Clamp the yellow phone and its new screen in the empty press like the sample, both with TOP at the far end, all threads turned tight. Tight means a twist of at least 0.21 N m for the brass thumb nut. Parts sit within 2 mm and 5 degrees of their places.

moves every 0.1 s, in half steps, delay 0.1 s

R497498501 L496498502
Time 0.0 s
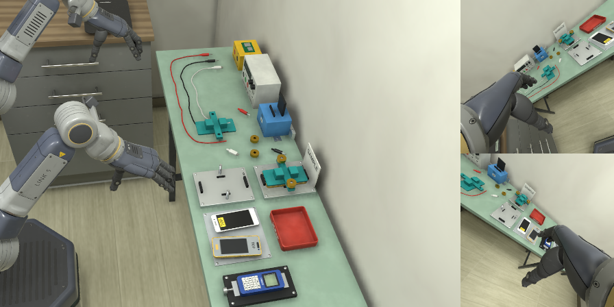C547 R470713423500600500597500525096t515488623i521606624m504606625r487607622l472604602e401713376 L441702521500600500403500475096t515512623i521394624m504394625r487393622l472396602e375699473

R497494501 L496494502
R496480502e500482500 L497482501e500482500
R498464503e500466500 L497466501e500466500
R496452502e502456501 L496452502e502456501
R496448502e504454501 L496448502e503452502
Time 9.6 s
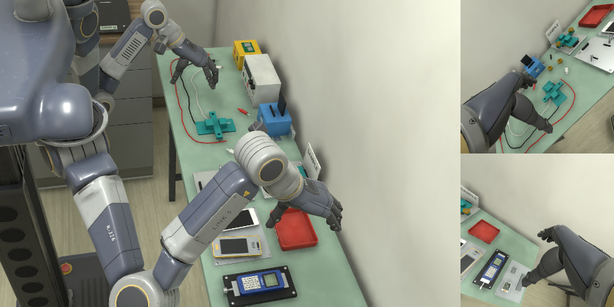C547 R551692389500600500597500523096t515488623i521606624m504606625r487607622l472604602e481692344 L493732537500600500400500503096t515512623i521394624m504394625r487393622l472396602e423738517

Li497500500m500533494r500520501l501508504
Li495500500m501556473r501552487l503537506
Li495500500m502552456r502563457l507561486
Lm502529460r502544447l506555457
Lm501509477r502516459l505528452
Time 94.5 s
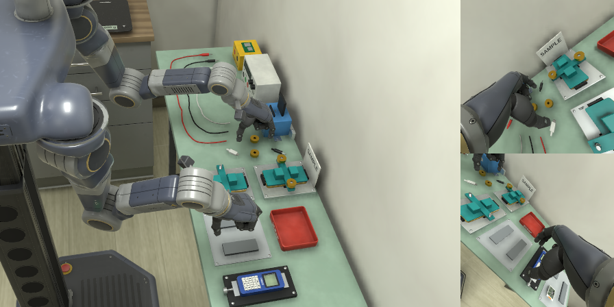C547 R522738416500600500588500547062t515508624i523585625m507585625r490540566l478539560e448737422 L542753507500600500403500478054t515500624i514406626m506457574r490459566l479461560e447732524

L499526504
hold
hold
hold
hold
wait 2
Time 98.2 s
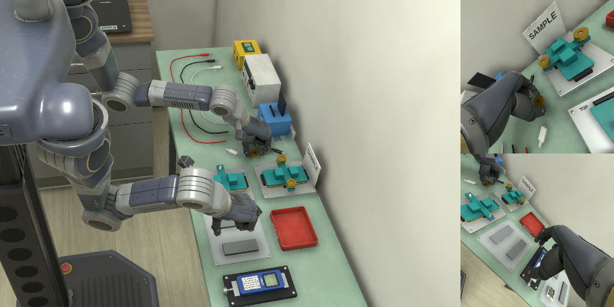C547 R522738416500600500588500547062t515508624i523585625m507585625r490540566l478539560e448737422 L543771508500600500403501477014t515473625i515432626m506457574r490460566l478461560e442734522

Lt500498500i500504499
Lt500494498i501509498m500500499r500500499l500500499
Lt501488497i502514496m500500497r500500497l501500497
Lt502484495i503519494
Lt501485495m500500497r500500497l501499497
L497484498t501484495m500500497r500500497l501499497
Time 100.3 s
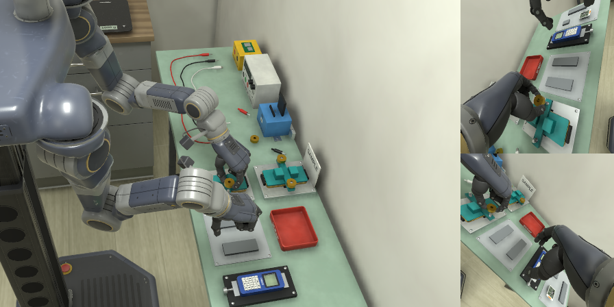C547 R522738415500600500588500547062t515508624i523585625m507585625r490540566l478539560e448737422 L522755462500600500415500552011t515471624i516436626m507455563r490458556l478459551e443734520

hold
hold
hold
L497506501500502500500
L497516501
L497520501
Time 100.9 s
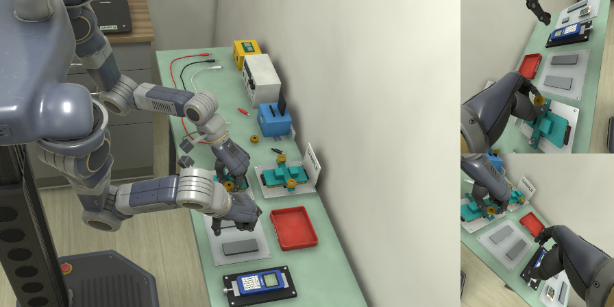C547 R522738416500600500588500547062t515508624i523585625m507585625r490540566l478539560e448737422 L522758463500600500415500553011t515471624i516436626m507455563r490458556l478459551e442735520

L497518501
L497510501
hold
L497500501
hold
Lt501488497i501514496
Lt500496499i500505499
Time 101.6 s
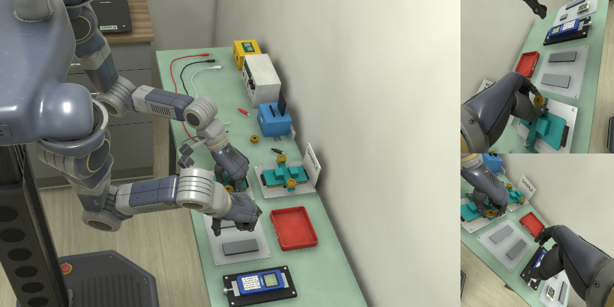C547 R522738416500600500588500547062t515508624i523585625m507585625r490540566l478539560e448737422 L522762462500600500415500553012t515471624i515435626m507455563r490458556l478459551e440735519

Lt500501500i500499500
Lt500502500i501498500
Lt500503500i500497500
Lt500504500i500496500
Lt500509500i500490499m500501505r500500503l500500503
Li500492499m500502507r500501504l500501503
Li500495499m500501508r500502507l501502506
Lm500500506r500501504
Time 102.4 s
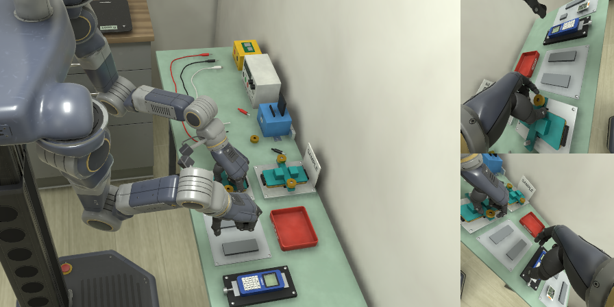C547 R522738416500600500588500547062t515508624i523585625m507585625r490540566l478539560e448737422 L522762463500600500415500553024t515480624i515425625m507456567r490458558l478459553e440735519

L499494502i500501500m500500505r500500504l500500503
L501468503500502500500r500500502l500500502
L504444512500504500500r500500502l500500502
L514444545500516500500r500500502
L525456578499530502500r500500502
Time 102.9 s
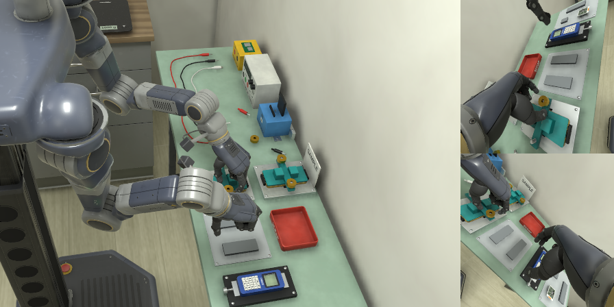C547 R522738416500600500588500547062t515508624i523585625m507585625r490540566l478539560e448737422 L522756464500600500416500554026t515482624i515425625m507457574r490459564l478460558e443734520

L531474599499536502500r500501501
L535490604498538499500
L535498604498538499500
L535498604500540500500
L535498604500540500500
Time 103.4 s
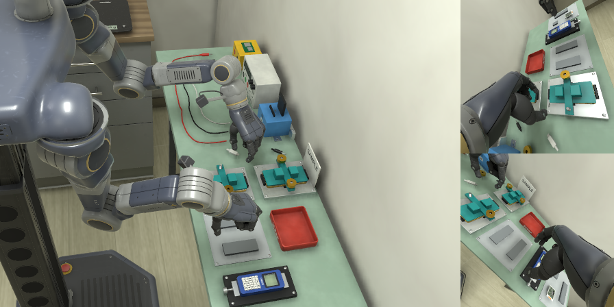C547 R522738416500600500588500547062t515508624i523585625m507585625r490540566l478539560e448737422 L531750489500600500437500578026t515482624i515425625m507457574r490460566l479461559e449728532

L533500603500538500500e545448548
L533504603500538500500
L534512598501536498500
L526538574501530498500
L514560548501520498500
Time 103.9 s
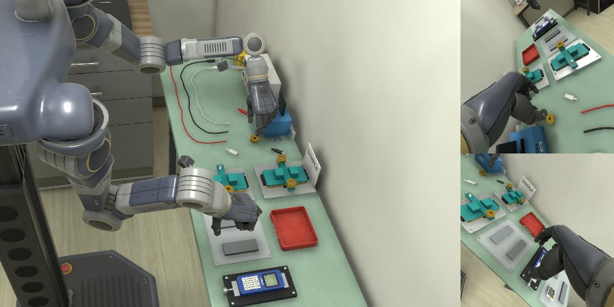C547 R522738416500600500588500547062t515508624i523585625m507585625r490540566l478539560e448737422 L541751517499600500469500595026t515482624i515425625m507457574r490460566l479461559e461714543

L505558522
L498542506500502500500
L498522499
L498506499
hold
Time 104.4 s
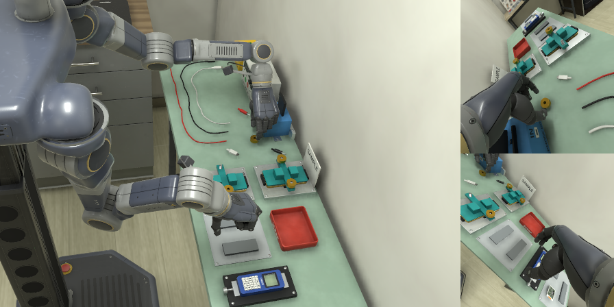C547 R522738416500600500588500547062t515508624i523585625m507585625r490540566l478539560e448737422 L543763524499600499478501597026t515482624i515425625m507457574r490460566l479461559e466711542

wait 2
Rt500498500i499503500m499495499
Rt500492501i497510501m498479490
Rt500485500i494514500m499465472
Rt500483499i494514499m500466457
Rt500487498i495511498m503479465
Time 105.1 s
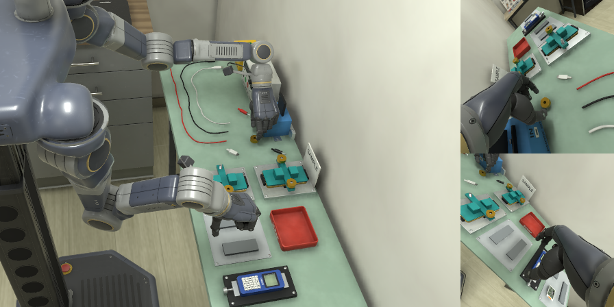C547 R522738416500600500588500547064t515501625i521595626m503564614r490540566l478539560e448737422 L543763524500600500477500597026t515482624i515425625m507457574r490460566l479461559e466711542

Ri497506498m502495480
Rm500498493
Rm500499494
hold
hold
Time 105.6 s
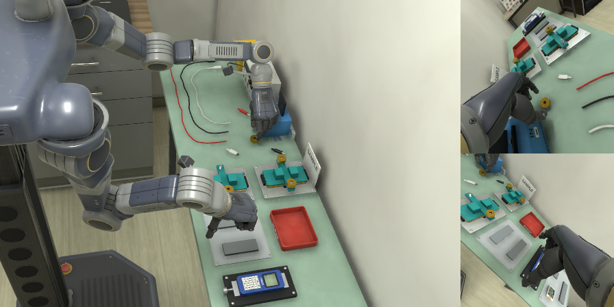C547 R522738416500600500588500547071t515488623i515604624m506544577r490540566l478539560e448737422 L543763524500600500477500597026t515482624i515425625m507457574r490460566l479461559e466711542

hold
hold
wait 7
R497510527500486500500t500510501i500494501 L497518498501500498500
R497522556500470500500t500516501i500488501 L497536498
R498530577500460500500t500515501i500488500 L498538499
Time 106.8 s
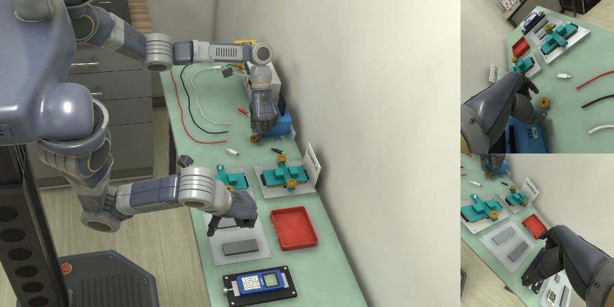C547 R522739420500600500585500553063t515493624i515599626m506543574r490540566l478539560e448737421 L543766524500600500478500597026t515482624i515425625m507457574r490460566l479461559e465712542

R497532589501454498500t500512500 L500528500
R497534593501454498500t500513500i500492499e497496512 L498516499
R497532593502456501500t500514500i500488500e504492527
R497520596500470500500i500487500e504492527
R497510596501484498500t500503500i500495500e500492526 Ll501501501
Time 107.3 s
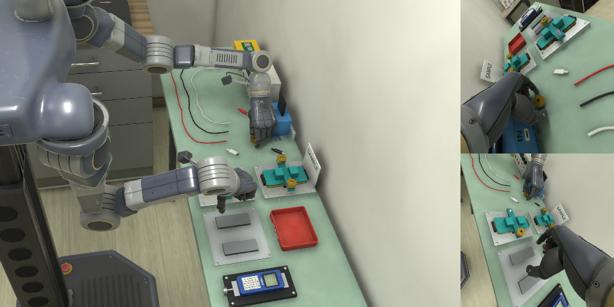C547 R522748444499600500557500582033t515515624i515582625m506543574r490540566l478539560e445737422 L543772523500600500478500597026t515482624i515425625m507457574r490460566l479460559e466713540

R496510590t500502500i500496500
R497516574t500499500
R497522541500500500500t500504499i500493499m500500499r500500499l501500499
R498526511t500501500i500498500m500501500r500500501
R498518499t500506499i500494499m500500499r500500499
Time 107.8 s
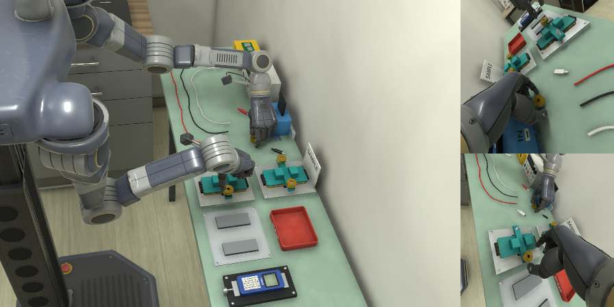C547 R522753463500600500553501585025t515518624i515573625m506543574r490540566l479539559e444736426 L543771523500600500478500598026t515482624i515425625m507457574r490460566l479461560e466712540

Rt500499501i500502501m500500501r500500501l500500501
Rt500499500
hold
Rt500499500
hold
R498498499
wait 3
Lt500495500i500504500
hold
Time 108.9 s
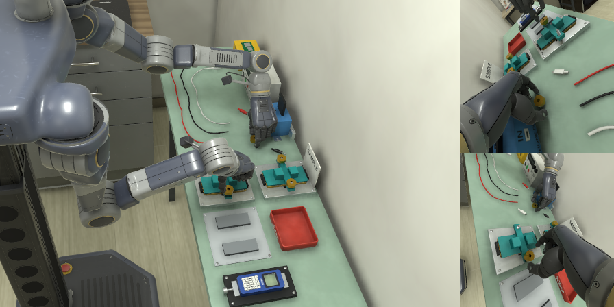C547 R522754463500600500553500585026t515518624i515575626m506543574r490540566l479539560e443736424 L543771523500600500478500598026t515482624i515425625m507457574r490460566l479461560e466712540

hold
Lt500496500i500504500
hold
Lt500497500i500504500
Lt500496500i500504500
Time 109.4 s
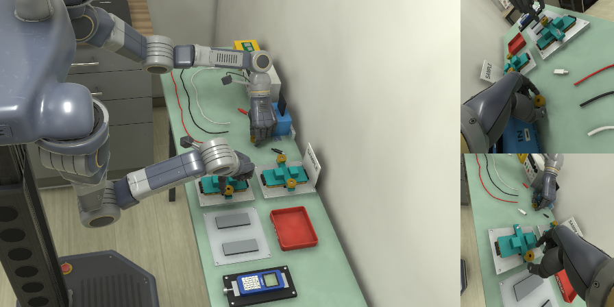C547 R522754463500600500553500585026t515518624i515575626m506543574r490540566l479539560e443736424 L543771523500600500478500598017t515476624i515431625m507457574r490460566l479461560e466712540

hold
Lt500496500i500504500
Lt500498499i500502499
Lt500492498i501508498m500500498r500499498l500500498
Lt501486496i502513496m500500497r500500497l500500497
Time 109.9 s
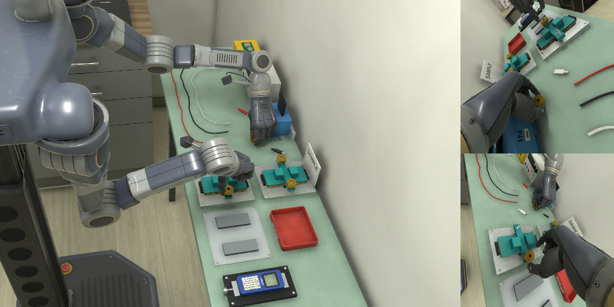C547 R522754463500600500553500585026t515518624i515575626m506543574r490540566l479539560e443736424 L543771523500600500478500598013t516473624i515433625m507457574r490460566l479461560e466712540

R498508499 L498482499500498500500t501485496i502514496m500500497
R498526499 L498452499i502514496m500500497r500500497l501500497
R498534499 L492426490500490500500m500500497r500500497
R497530498501500498500 L481408474500478500500m500500497l501499498e465516520
R497520498 L469418456500462500500m500500497r500500497l500500498
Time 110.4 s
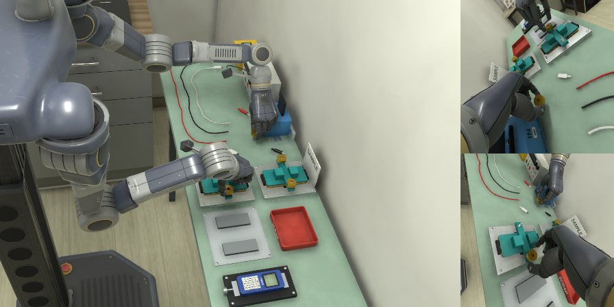C547 R522759463500600500553500585026t515518624i515575626m506543574r490540566l479539560e443737421 L543763523500600501474499597011t516471624i516435625m507456570r490460562l479461556e464713542

R497508498 L456446440500446500500
L448472426500434500500m500500497r500499497l500500498
L445488419500428500500
L443494415500434500500m500500497l500499498
L439494410498454499500m500499498r499499498
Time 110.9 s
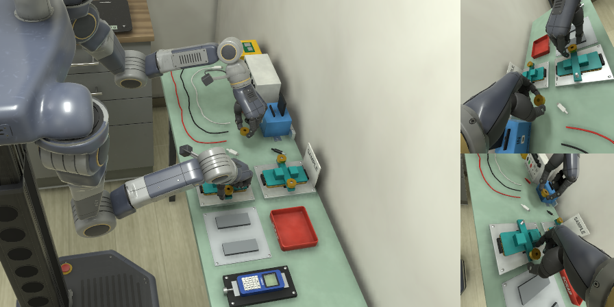C547 R522762463500600500553500585026t515518624i515575626m506543574r490540566l479539560e442738418 L531750507500600501430499571011t516471624i516435625m507456565r491459558l479460553e445728536

L440500413500474500500
L446516425
L459528442500498500500m500499499r500498499l500499499
L478534471
L493530493
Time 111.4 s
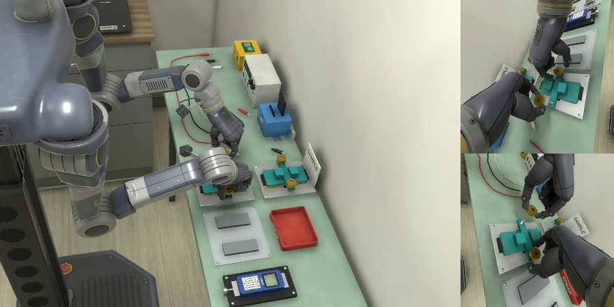C547 R522762462500600500553500585026t515518624i515575626m506543574r490540566l479539560e442738419 L517753486500600501415500553011t516471624i516435625m507455563r490458556l478459552e431737521

hold
L500504500
hold
hold
L498508499499500502500
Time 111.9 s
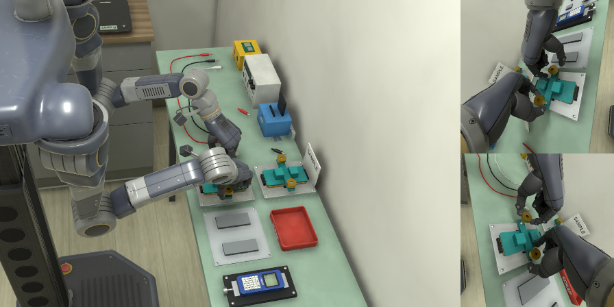C547 R522762463500600500553500585026t515518624i515575626m506543574r490540566l479539560e442738419 L517757485500600501415500553012t516471624i516435625m507455563r490457556l478458551e428738519

L498518499
L498520499
L498518499
L497510501
hold
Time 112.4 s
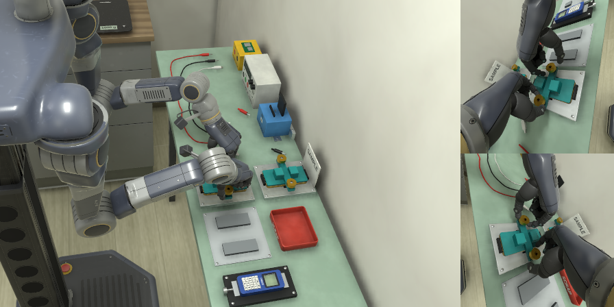C547 R522762463500600500553500585026t515518624i515575626m506543574r490540566l479539560e442738419 L517762485499600500415499553012t516471624i516435625m507455563r490457556l478458551e426738517

L498500499
hold
Lt500490497i501510497
Lt500496499i500504499
Lt500501500i500499500
Lt500502500i500498500
Lt500503500i500497500
Lt500504500i500496500
Lt500507500i500493500m500501505r500502504l500501504
Lm500502507r500501504l500501503
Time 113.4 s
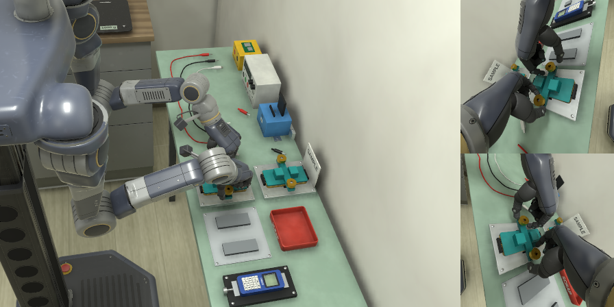C547 R522762463500600500553500585026t515518624i515575626m506543574r490540566l479539560e442738419 L517762485499600500415499553017t515475624i515431625m507455563r490457556l478458551e426738517

Lm500501508r500502507l501502506
Lm499500506r500500504l500501503
Lt500501500m499500505r500500504l500500503
Lr500500502l500500502
Lm500500502r500500502
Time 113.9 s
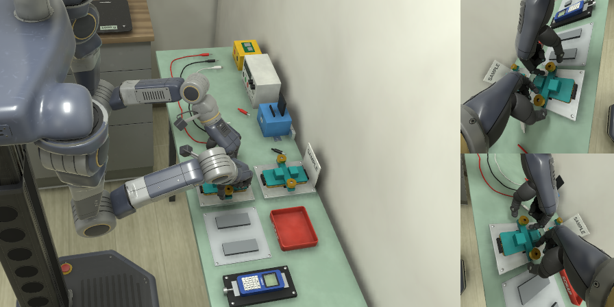C547 R522762463500600500553500585026t515518624i515575626m506543574r490540566l479539560e442738419 L517762485499600500415499553025t515481624i515425625m506456572r490459563l478460557e426738517

Li500499500
Lr500501501l501500501
L494500498r500501501
R500500500 L470500495
R501500498 L446498496499498497500r500500501
R501498479 L440498511
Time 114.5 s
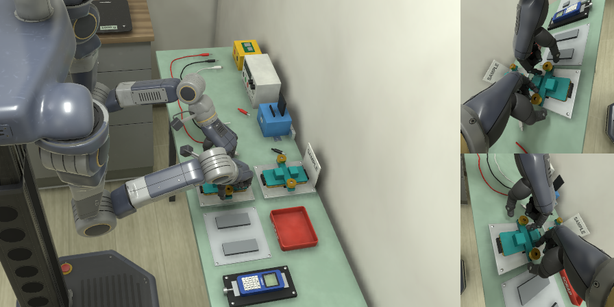C547 R522762463500600500553500585026t515518624i515575626m506543574r490540566l479539560e442738419 L513762485500600500415500553026t515481624i515424625m506456574r490460565l479461559e423739515

R502498456 L452500530i500502500
R494500446 L487500549i499504500
R479502451 L521500552
R457502474i500496499 L546500528502500501500
R445500504i501495499 L550502492
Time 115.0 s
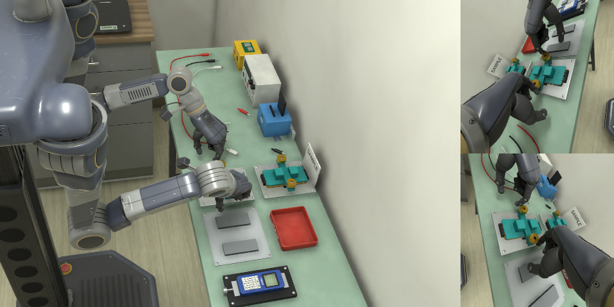C547 R520762452501600500553500585028t515518624i514578626m506543574r490540566l479539560e441739411 L508762494501600500415501552024t515481624i516429625m506456574r490460566l479460559e415739505

R458500535 L534500462i499495501
R488500552 L509500449
R519500548 L479500455i500496501
R540500531i499508501e509492611 L458500473i501500500
R544500498i498510501 L451500502
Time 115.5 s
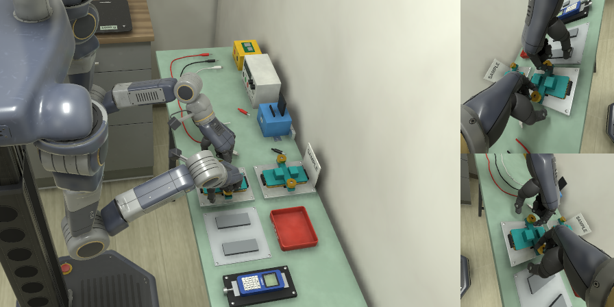C547 R516762461500600500552500585022t515518624i517568624m506543574r490540566l479539560e440739406 L512762486500600500415500553029t515481624i514419626m506456574r490460566l479460559e421739512

R539500466i498509501 L456502527i502506499
R514500449i498503500 L487500546i501509499
R484500451500500500500i499499500 L521500552i500508499
R457500474 L545500529
R446500506i501495500 L553502496i498497501
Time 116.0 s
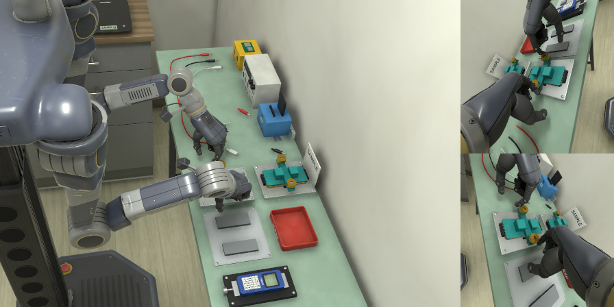C547 R520762451500600500553500585029t515518624i513580625m506543574r490540566l479539560e441739412 L508762494500600500415500553023t515481624i517431624m506456574r490460566l479460559e416739505

R460502539i502496500 L536502466i498493501
R490502556 L511502447i498490502
R518502550i501505501 L479500451i499491501
R538502530i499510502 L457500467i501497500
R544500495i498510502e512488589 L449500498i502502500
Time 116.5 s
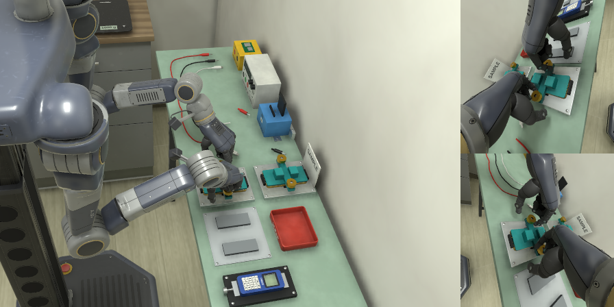C547 R516762461500600500552500585024t515518624i517570625m506543574r490540566l479539560e439739406 L512762486500600500415500552029t515481624i513419626m506456574r490460566l479460559e421739512

R538498467i498507501 L455500525i502506500
R512500453i499501500 L487498546i501507500
R484500451 L521500552i500507499
R459500475i500496499 L546500532i499503499
R446500506i501494499 L553502496i498497500e550498570
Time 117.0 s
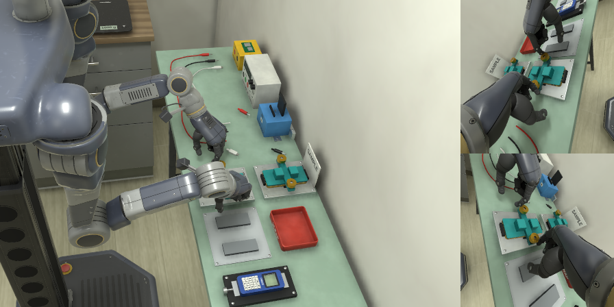C547 R520762451500600500553500585029t515518624i514581626m506543574r490540566l479539560e440739412 L508762494500600500415500553023t515481624i517430625m506456574r490460566l479460559e415739505

R460500539i502495499 L537502465i498493501
R490500556 L509502449i498490501
R518502550 L479500451i499492501
R539502528i499509501 L457500467
R544500495i499509501 L451500499i501502500
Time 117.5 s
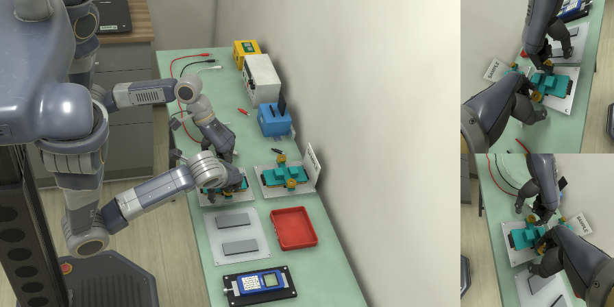C547 R516763461500600500552500585023t515518624i517569624m506543574r490540566l479539560e439739407 L512763486500600500415500552029t515481624i513419625m506456574r490460566l479460559e421739513

R539498466i498507501 L456500527i502506500
R513500451 L487500546i501508500
R484500451 L520500554i500508500
R459500475i500496500 L546500532i499504499
R448500507i501495500 L554502497i498497500
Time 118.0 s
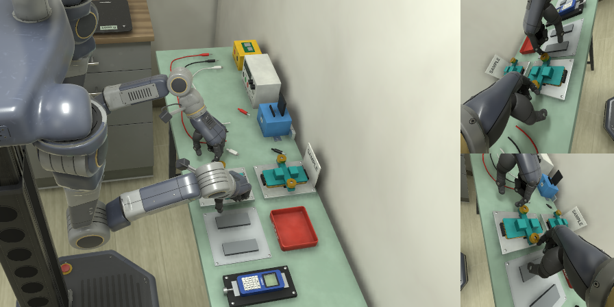C547 R520763451500600500553500585029t515518624i514581625m506543574r490540566l479539560e440739412 L508763494500600500415500553023t515481624i516430625m506456574r490460566l479460559e415739505

R462500537i502495500 L544502462i498494500
R490502556 L527502441i498490501
R529502555e500494629 L511500454i500492501
R554502542i499509501 L504498483
R546500521i498511501 Li501500500
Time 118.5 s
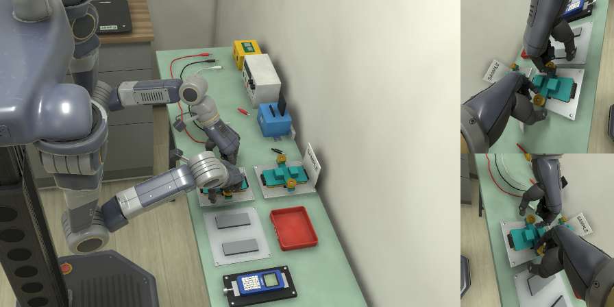C547 R517763461500600501552500585023t515518624i517569625m506543574r490540566l479539560e439739409 L516763485500600500415500553026t515481624i514423625m506456574r490460566l479460559e425738516

R523498505i498506500
Ri500501500
Ri500498500 Li500501500
hold
hold
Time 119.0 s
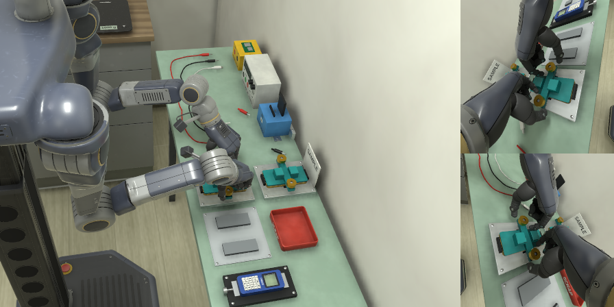C547 R522763463500600500553500585027t515518624i515576625m506543574r490540566l479539560e441737421 L517763485500600500415500553026t515481624i515424625m506456574r490460566l479460559e425738516

R498500503 L499500502
hold
L497500501
hold
hold
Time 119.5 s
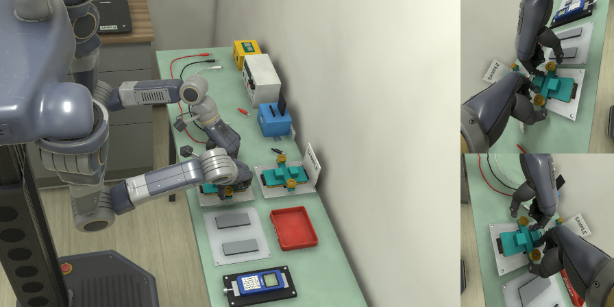C547 R522763463500600500553500585026t515518624i515575625m506543574r490540566l479539560e441737421 L517763486500600500415500553026t515481624i515425625m506456574r490460566l479460559e425738516

hold
R499498497 L499498497
R500498493
R502498475
R502498456 L498498499
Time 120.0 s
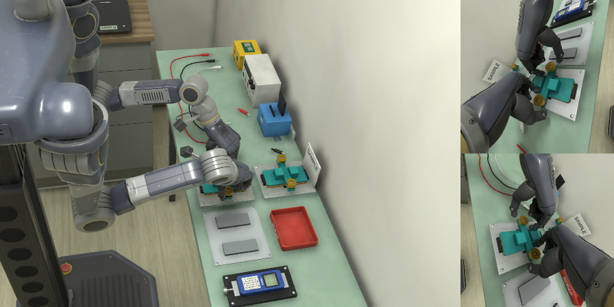C547 R522763462500600500552500585026t515518624i515575625m506543574r490540566l479539560e441737421 L517763485500600500415500553026t515481624i515425625m506456574r490460566l479460559e425738516

R494498446
R478500450
R455502471
R442498501500500500500i501497500
R458498535i501497500
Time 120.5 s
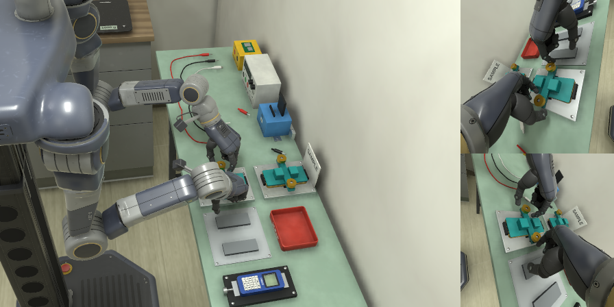C547 R517763451500600500553500585026t515518624i514576625m506543574r490540566l479539560e439739405 L517763485500600500415500553026t515481624i515425625m506456574r490460566l479460559e425738516

R490500556i501499500 L493498500
R522502550i500501500e492498619 L471500500
R540502531i500506501 L450500501
R544500495i498509501 L445500512
R538498463i498507500 L455500528
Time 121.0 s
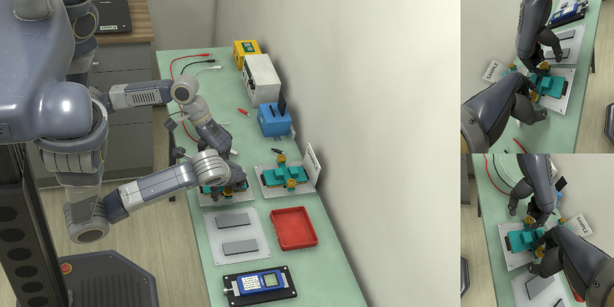C547 R519763462500600500552500585025t515518624i516574626m506543574r490540566l479539560e439738414 L509763485501600499415501553028t515481624i515420626m506456574r490460566l479460559e419739510

R512498448 L487500546i500506500
R482500450 L518498552i499505500
R457500474i500497500 L543500533
R447498504i501496500 L552502498
R461500534 L536500466i499495500
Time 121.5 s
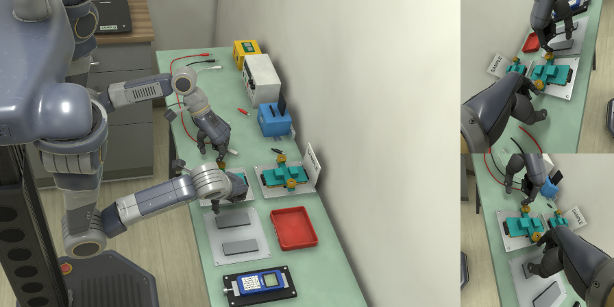C547 R517762451501600500554500584027t515518624i514577625m506543574r490540566l479539560e439739406 L511763494500600500415500553022t515481624i516432625m506456574r490460566l479460559e418739508

R487502553i501500501 L512500448i499492501
R515502550i501503501 L482500450i500493500
R538500534i500508501 L457500467i501498500
R545498501i499508501 L448498499
R542498468i498507501 L451498528i500503500
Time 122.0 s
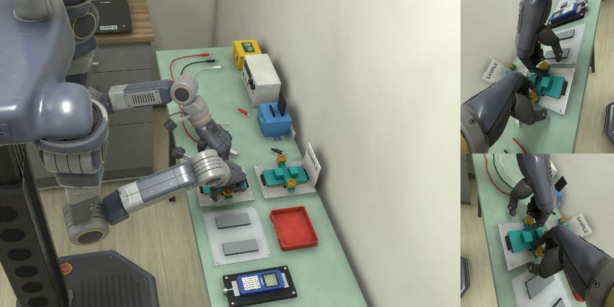C547 R518762462500600500552500585026t515518624i516574625m506543574r490540566l479539560e439738414 L509763485500600500415500553028t515481624i515421625m506456574r490460566l479460559e419739509

R517500449 L483500548i500504500
R486500445i499499500 L520500554i500503500
R460500467i500496499 L542498530
R444498497e497504347 L553500496
R455498528i501497499e505500412 L545500465
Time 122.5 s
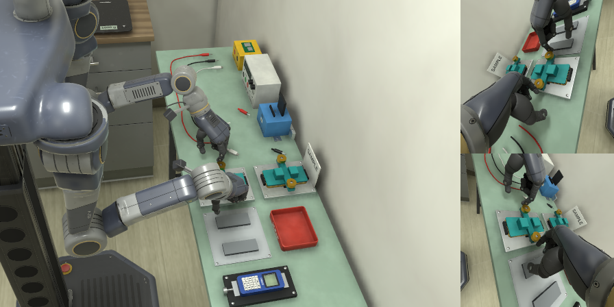C547 R517762451501600500553500585027t515518624i514577626m506543574r490540566l479539560e439739407 L511763494500600500415500553024t515481624i515428625m506456574r490460566l479460559e417739508

R482502553e500502526 L528500442i500496500e536494540
R523500556e494500623 L512498453i500498500
R553500544 L503498481
R551498524i499506501 Li500500501
R527498506i498505501 Li500501500
